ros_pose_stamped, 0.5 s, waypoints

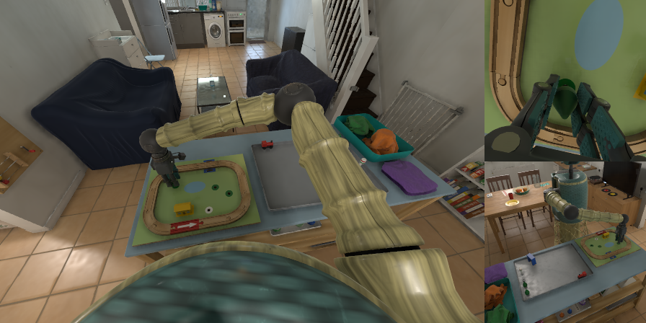R 540 361 59, 0 2 -100, -97 -23 0, 29. Base. Camera 129 7 661, 68 6 -74, 9 -100 0
pose: {position: {x: 0.5404, y: 0.3605, z: 0.0594}, orientation: {x: -0.786, y: 0.619, z: 0.006, w: 0.005}}
gripper: {position: 0.0286}
base: {forward: 0.0000, left: 0.0000, turn_left: 0.000}

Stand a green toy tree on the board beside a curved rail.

pose: {position: {x: 0.5401, y: 0.3607, z: 0.0431}, orientation: {x: -0.786, y: 0.619, z: 0.006, w: 0.005}}
gripper: {position: 0.0013}
base: {forward: 0.0001, left: 0.0000, turn_left: 0.000}
